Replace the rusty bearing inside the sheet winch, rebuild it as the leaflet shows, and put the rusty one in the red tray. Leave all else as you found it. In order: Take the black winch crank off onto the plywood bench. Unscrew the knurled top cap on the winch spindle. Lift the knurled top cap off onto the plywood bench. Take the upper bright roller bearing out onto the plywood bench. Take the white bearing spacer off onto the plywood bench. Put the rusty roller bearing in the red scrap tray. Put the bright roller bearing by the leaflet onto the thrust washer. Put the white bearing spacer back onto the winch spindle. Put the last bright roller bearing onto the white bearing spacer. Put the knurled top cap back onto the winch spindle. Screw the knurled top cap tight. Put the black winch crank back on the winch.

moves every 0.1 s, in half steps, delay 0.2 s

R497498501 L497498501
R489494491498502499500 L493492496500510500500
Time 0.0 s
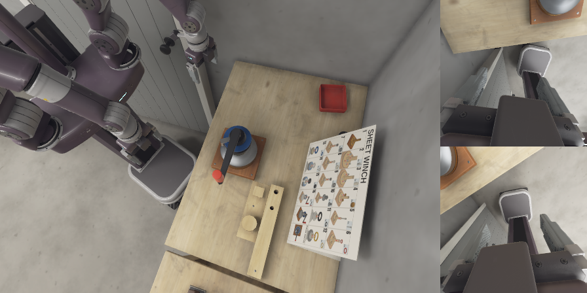C568 R420690324500600500440500420094e377577328 L468682397500600500440500420094e424571403

R479490476496504495500 L488484488500528500500
R465482453493506491500 L479474480500550500500
R449474434488510488500 L472466474500568500500
R440470422487512487500 L469462470500580500500
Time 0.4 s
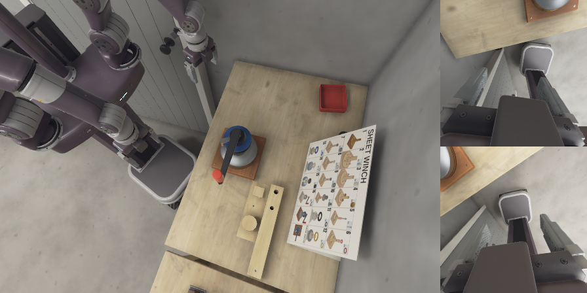C568 R418688321502600498438500421094e374576328 L467681395500600500430500429094e423570403

R436470417485512486500 L471462471500584500500
R437468415484512488500 L473462472499582502500
R438466416484512488500 L474464473499582502500
R438466416484514488500 L474464473499582502500
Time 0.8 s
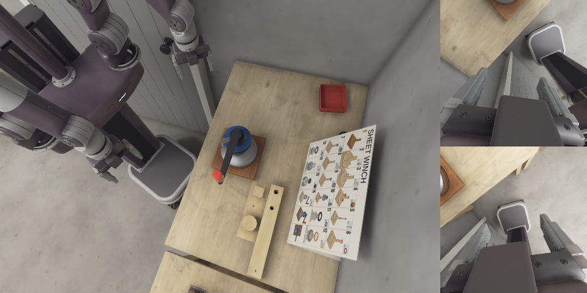C568 R406682304512599489432500427094e361570325 L461673389501600500402501480094e414567402

R438468416484514488500 L473462472499582502500
R438466416484512488500 L474466473500572500500
R440466417484512488500 L480474479500556500500
R447470429485512491500 L488482488499534502500
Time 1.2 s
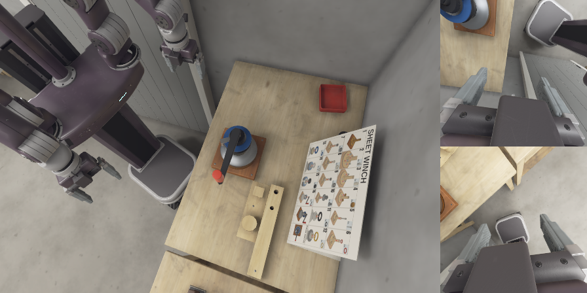C568 R394676286520595478426500433094e347567325 L455665383500600500408500539094e406565403

R459478445488510493500 L496492495499514502500
R473486467
R488492486
hold
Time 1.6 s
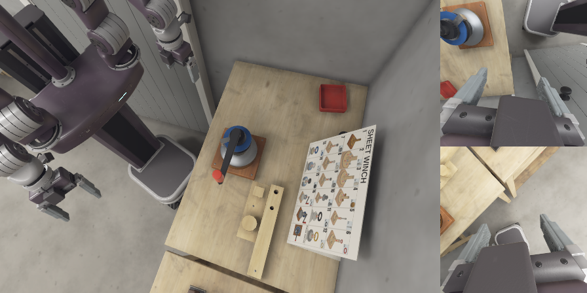C568 R384670273525592469421501439094e341565328 L453662380500600500418500558094e403564404

hold
hold
hold
hold
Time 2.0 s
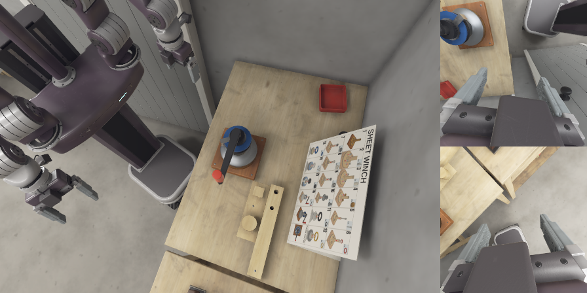C568 R384670272525591468421500439094e340565328 L453662380500600500418500557094e403564404

L497498501
hold
L499498502
hold
hold
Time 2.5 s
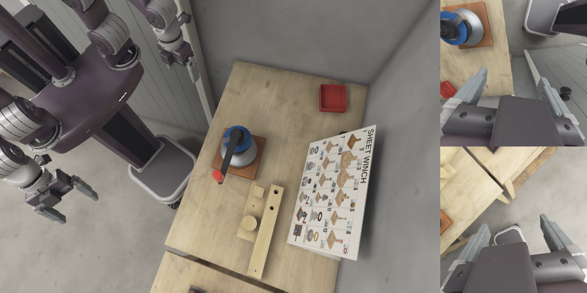C568 R384670272525591468421500439094e340565328 L453662380500600500418500557094e403564404

R498498499
R499498495497500501500
R498496487491498499500
R497492477487494499500
R499488467482490499500
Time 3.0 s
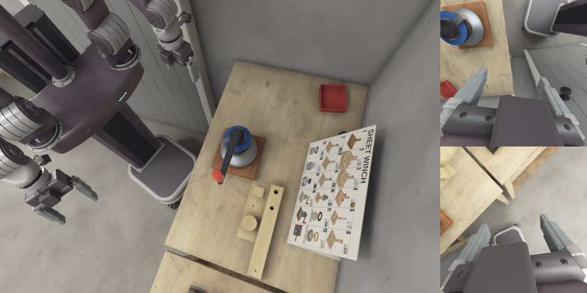C568 R383670272525591467421500439094e340565328 L453662380500600500418500557094e403564404

R503484460476484497500
R510478457473480495500
R516474461472474492500e501498494
R525472471474466489500e500500493
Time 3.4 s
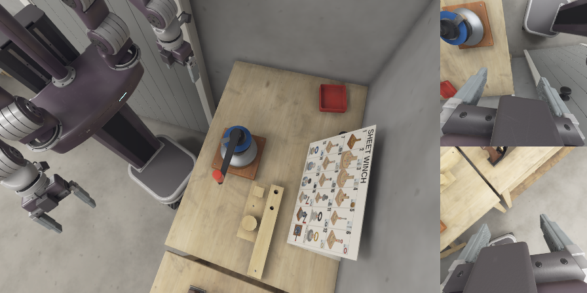C568 R384668265529586458426492434094e340566327 L453662380500600500418500557094e403564404

R536474491478460487500e499502495
R539480509483456485500e499502495
R532488524491454488500e498502492
R518498532499456495500e500502488
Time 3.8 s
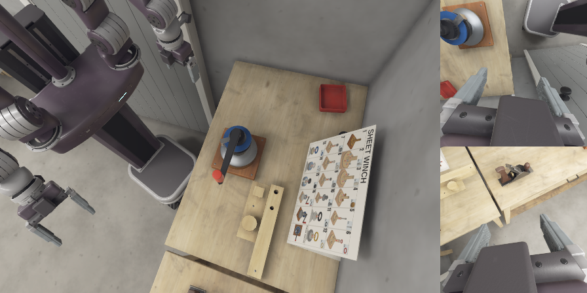C568 R390663259546575452442484420094e341565326 L453662380500600500418500557094e403564404

R502506532503458502500e498500487
R488512535508460507500e499500486
R476518539512464512500e498502487
R468522541515468514500e498502487
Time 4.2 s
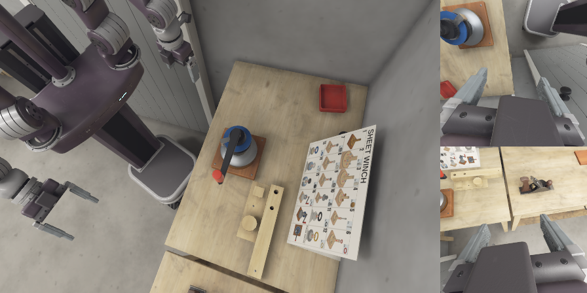C568 R394662265562571467470484406094e340566323 L453662380500600500418500557094e403564404

R462522540514470515500
R460520536514474515500
R462518533514480515500
R466516526511486513500
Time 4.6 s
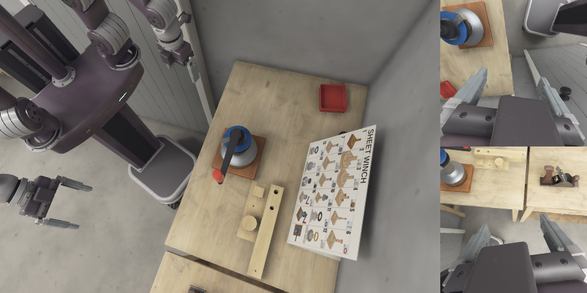C568 R388666273561579490495491401094e340566321 L453662380500600500418500557094e403564404

R474512517507490511500
R485506510505494508500
hold
R499500502
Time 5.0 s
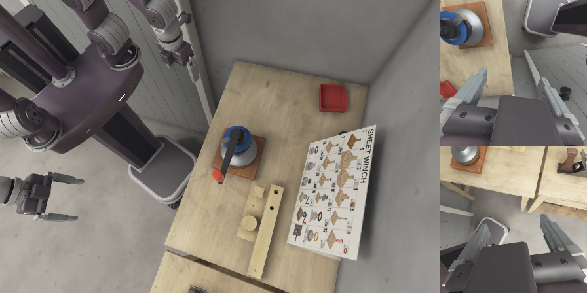C568 R381669279554584503507499400094e339566319 L453662380500600500418500557094e403564404

R499498502
hold
B501500501
B507503507
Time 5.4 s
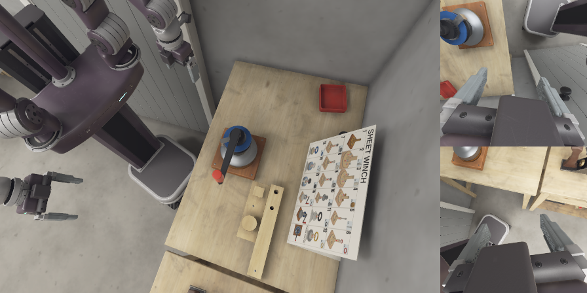C568 R380670279552585504508500400094e339566319 L453662380500600500418500557094e403564404

B518509517
B531516529
B542521539
B550525547
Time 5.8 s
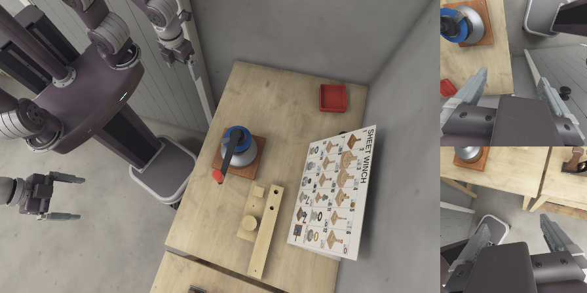C568 R384669279553585505511500401094e344566318 L455661382501600500417500555094e406564404

B555528551
B555528552
B551526548
B544523542
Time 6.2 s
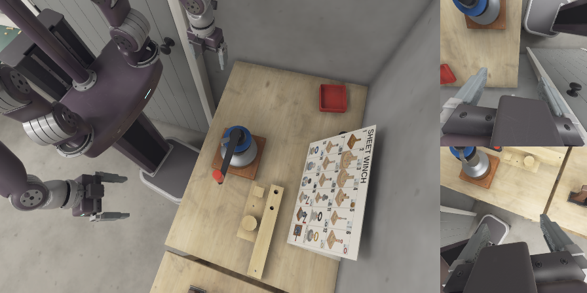C568 R422670281551585512523500403094e375566314 L478662392500600500410500544094e425564408

B534518532
B521511521
R491498499501500498500 B509504509
hold
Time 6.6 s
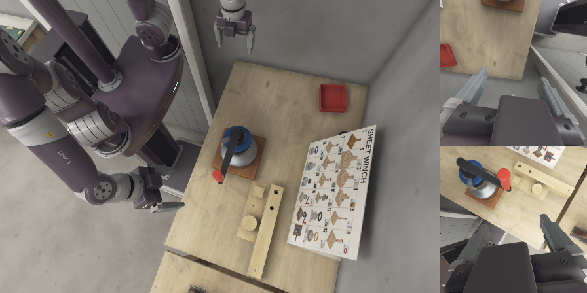C568 R455670287549585518535500406094e403566315 L497662404499600500405499533094e441564413

hold
hold
hold
hold
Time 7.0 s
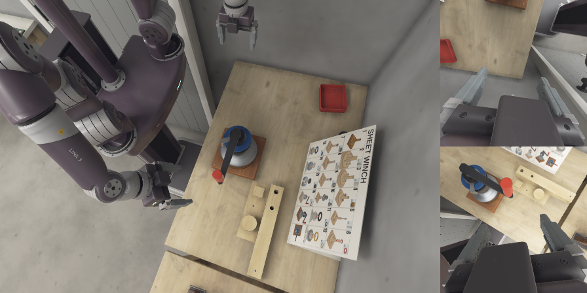C568 R457669288549585520537500407094e407566315 L497662406500600500405500531094e442564414

hold
hold
hold
B500501498
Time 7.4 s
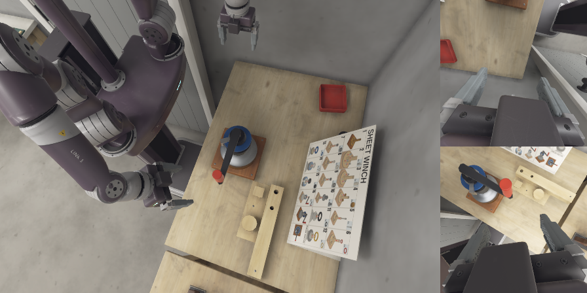C568 R458670288549585520537500407094e407566314 L499662406500600500405500531094e443564414

B500508488
B501520471
B502532454
B502538445
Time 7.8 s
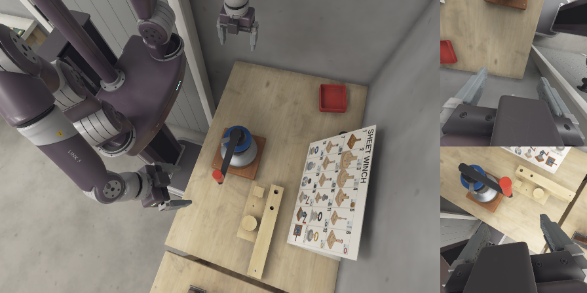C568 R456670288550585519536500407094e407566315 L499662405500600500405500532094e444564415

B502538445
B501532454
B500520470
hold
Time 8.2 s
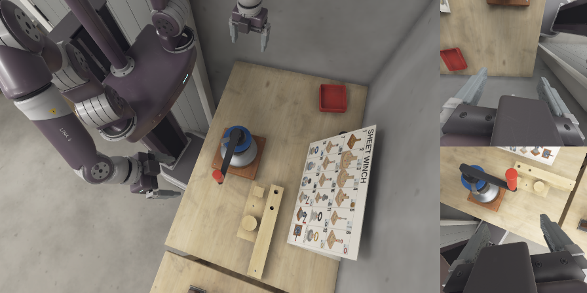C568 R450669296552585511522500402094e404566329 L509662406500600500411500546094e455564421

hold
hold
hold
hold
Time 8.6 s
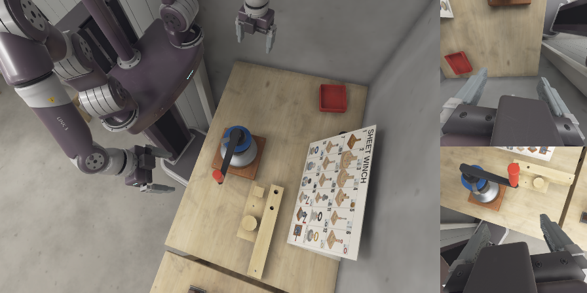C568 R447669297552585509516500401094e403566333 L512662403500600500414500551094e459564423

hold
hold
hold
hold
